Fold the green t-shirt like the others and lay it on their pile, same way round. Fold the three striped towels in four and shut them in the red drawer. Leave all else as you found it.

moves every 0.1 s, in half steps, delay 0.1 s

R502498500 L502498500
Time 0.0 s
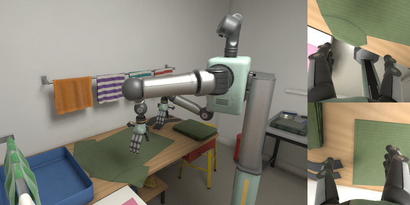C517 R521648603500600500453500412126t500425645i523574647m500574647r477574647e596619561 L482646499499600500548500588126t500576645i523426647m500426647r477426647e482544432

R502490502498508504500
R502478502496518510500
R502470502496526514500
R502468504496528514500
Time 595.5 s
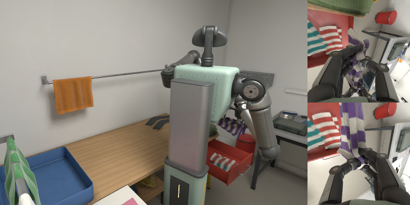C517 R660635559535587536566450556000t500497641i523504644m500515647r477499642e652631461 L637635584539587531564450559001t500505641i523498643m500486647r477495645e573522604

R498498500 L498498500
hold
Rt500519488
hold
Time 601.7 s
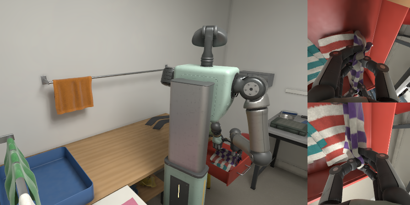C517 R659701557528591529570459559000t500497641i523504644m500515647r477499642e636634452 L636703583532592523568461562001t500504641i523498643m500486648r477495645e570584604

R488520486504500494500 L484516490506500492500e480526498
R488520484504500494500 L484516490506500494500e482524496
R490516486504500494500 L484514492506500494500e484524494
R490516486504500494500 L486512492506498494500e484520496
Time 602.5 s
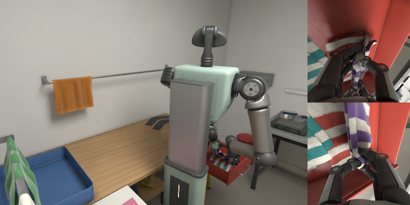C517 R654708553535587535566451557000t500497641i523504644m500515648r477499642e639633448 L631709579539587529565452559001t500505641i523498643m500486648r477495645e563593602

R496508492502502498500 Le492508498
hold
hold
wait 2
R504494498498500502500 L500494504500500500500
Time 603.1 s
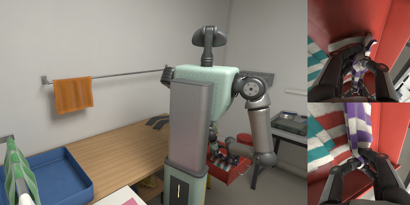C517 R653710552536586536566450556000t500497641i523504644m500515648r477499642e639633448 L631710578539587530564451559001t500505641i523498643m500486648r477495645e562595602

R506488502496500504500 L502488508498500502500
R506484504494500504500 L506482510496500504500
R510482506494500506500 L508480512494500506500
R510480508492500508500 L508478514494498508500
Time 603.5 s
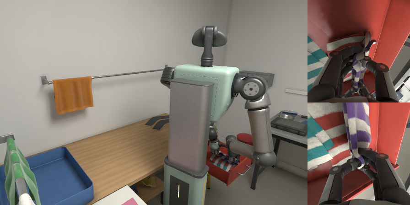C517 R654708553534588534567453557000t500497641i523504644m500515648r477499642e639633448 L632708579538588528565453559001t500505641i523498643m500486648r477495645e562594603

R510478508492500508500 L508476514494498508500
R512480508492500506500 L510478514494500508500
R512482506494498506500 L510480514494500506500
R510484506494498506500 L508482510496500506500
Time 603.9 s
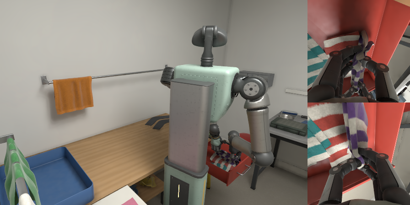C517 R657703555528591529570460559000t500497641i523504644m500515648r477499642e637634450 L634703581532592524568460562001t500505641i523498643m500486648r477495645e562591604

R506488502494500506500 L504486510496500506500
R504492500 L502490508
hold
hold
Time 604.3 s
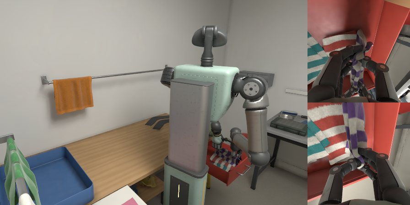C517 R658701557524593526571464561000t500497641i523504644m500515648r477499642e634635453 L636701582529593521569464563001t500504641i523498643m500486648r477495645e563589605

hold
hold
R504492498500500498500 L500492504
R506484502 L502484506502500498500
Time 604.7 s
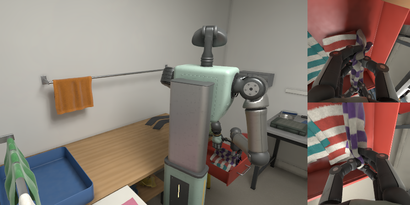C517 R658701557525593526571464561000t500497641i523504644m500515648r477499642e634635453 L635701582529593521569465563001t500504641i523498643m500486648r477495645e563589605

R508478504502500498500 L506478510504500496500
R508476504502500498500 L508476512
R510478506502500496500 L508474512504498498500
R514478510502500496500 L510476514504498496500
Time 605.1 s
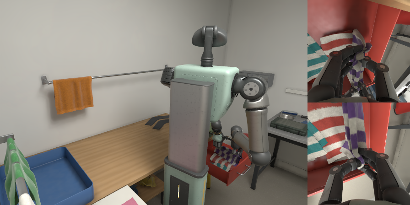C517 R660696558526593528570462560000t500497641i523504644m500515648r477499642e635635453 L637697584531593522569463562001t500504641i523498643m500486648r477495645e563587606

R516480512502500496500 L514480518504500496500
R518486512504500496500 L516484520504500496500
R520490516504502496500 L518488522504500496500
R524492520504502496500 L522492524504500496500
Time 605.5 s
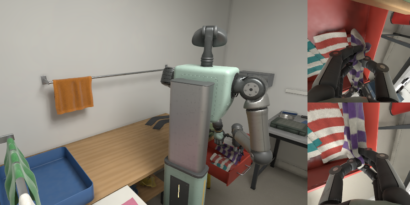C517 R663693561528591530569459559000t500497641i523504644m500515648r477499642e638634454 L640693587533591524568459561001t500505641i523498643m500486648r477495645e564585607

R524494518504500494500 L520494524506498496500
R520498514 L518494520506498496500
R514502508502500496500 L512500516504500496500
R508508504 L506508510504500496500
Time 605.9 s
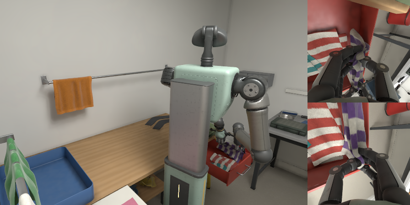C517 R668692565531589532568455558000t500497641i523504644m500515648r477499642e640634457 L645692591535590527566456560001t500505641i523498643m500486648r477495645e565585606

R504516500502500498500 L500514506
R500520498502500498500 L498518504502500498500
R496514494 L494514500
R494508490 L490508496
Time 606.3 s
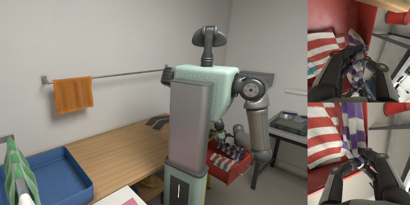C517 R669694566533588533567453557000t500497641i523504644m500515648r477499642e640634458 L646695592537589528566454560001t500505641i523498643m500486648r477495645e566586605

R490506486 L488504492
R488506484 L486504490
R486506484 L482506490
R486506482 L482504488
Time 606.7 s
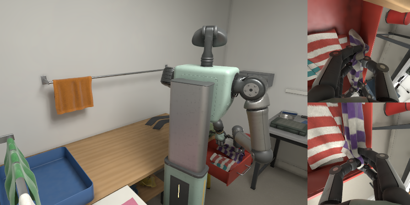C517 R667696565533588533567453557000t500497641i523504644m500515648r477499642e640634456 L645696590537589528566454559001t500505641i523498643m500486648r477495645e565587605

R484506482 L480504488
R482504480 L480504486
R482504480e512496488 L480502486
R482504480e514496488 L480502486
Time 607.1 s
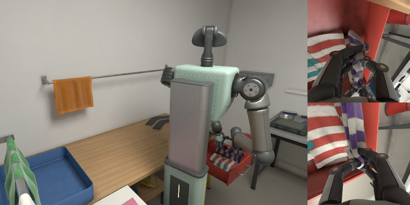C517 R663697561533588534567453557000t500497641i523504644m500515648r477499642e640634453 L641698587537588528566454559001t500505641i523498643m500486648r477495645e563588605

R484504480e508496490 L480502486
R484502480e504496490 L480502488
R484500482e502498492 L480500488
R486502484 L482500490
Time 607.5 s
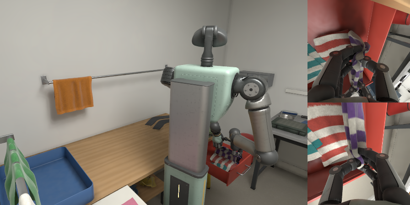C517 R660698558533588534567453557000t500497641i523504644m500515648r477499642e643633450 L637698584537588528566454559001t500505641i523498643m500486648r477495645e561589606

R488502486 L486500492
R490500488 L488500492
R496500490
hold
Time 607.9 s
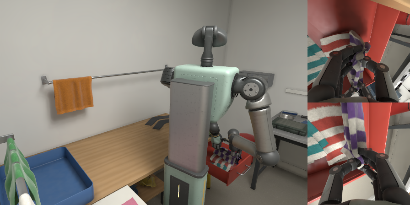C517 R657698556533588534567453557000t500497641i523504644m500515648r477499642e643632449 L634698581537588528566454559001t500505641i523498643m500486648r477495645e560590606

R500500496
hold
hold
hold
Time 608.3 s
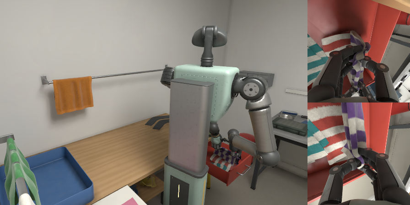C517 R657698555533588534567453557000t500497641i523504644m500515648r477499642e643632448 L634698581537589528566454559001t500505641i523498643m500486648r477495645e560590606

hold
hold
hold
hold
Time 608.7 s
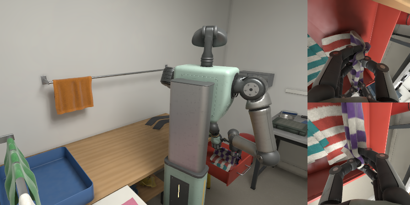C517 R657698555533588533567453557000t500497641i523504644m500515648r477499642e643632448 L634698581537589528566454559001t500505641i523498643m500486648r477495645e560590606

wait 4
R504500502 L502498508
R510500506 L508498512
R514498508 L512496516
R516498510 L514496518e512490500
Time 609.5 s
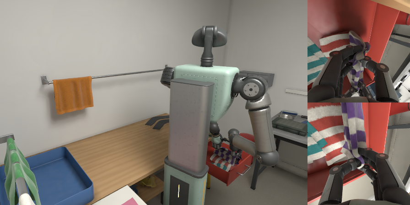C517 R658698557533588533568453557000t500497641i523504644m500515648r477499642e643632449 L635698582537588528566454559001t500505641i523498643m500486648r477495645e561590606

R518498514498500500500 L514498518
R520500516 L516498520500498502500
R522500516 L520498522
R522498516498500502500 L520498524500500500500
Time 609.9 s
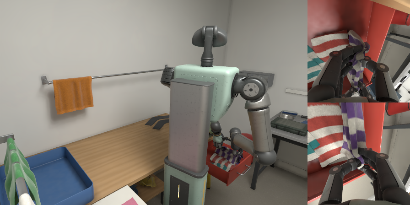C517 R662698560532589533568454558000t500497641i523504644m500515648r477499642e641633452 L639698586536589528566454560001t500505641i523498643m500486648r477495645e563589605

R522500518 L520498524498500500500
R524502520 L522500526
R522504518 L520502526
R520506514498500502500 L518504522500500502500
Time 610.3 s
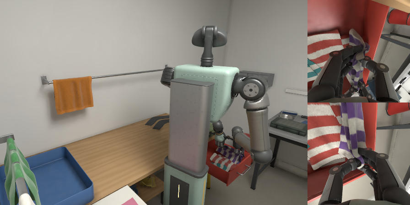C517 R667698565532589532568455558000t500497641i523504644m500515648r477499642e639634457 L644699590536589527566456560001t500505641i523498643m500486648r477495645e565588604

R514508510 L512506516
R510510504 L506508510
R504514500 L502512506
R502516498 L500514506
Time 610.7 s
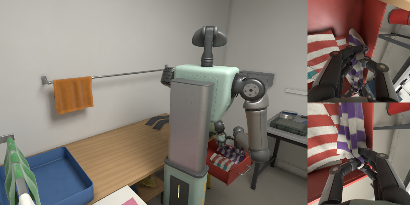C517 R670700567531590532568456558000t500497641i523504644m500515648r477499642e638635460 L647701593535590526567456560001t500505641i523498643m500486648r477495645e567589603

R498512496 L496512502
R494506492500500498500 L492506496
R490504488 L488502494502500498500
R488504486502500498500 L486502492
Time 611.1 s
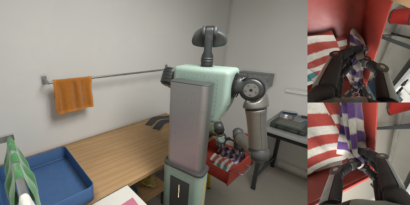C517 R669703567531590532568456558000t500497641i523504644m500515648r477499642e638635460 L647703592535590526567456560001t500505641i523498643m500486648r477495645e568590602

R488504484 L484502490502500498500
R486502482 L484500490
R486502482 L482500490502498498500
R484502482500502498500 L480500488
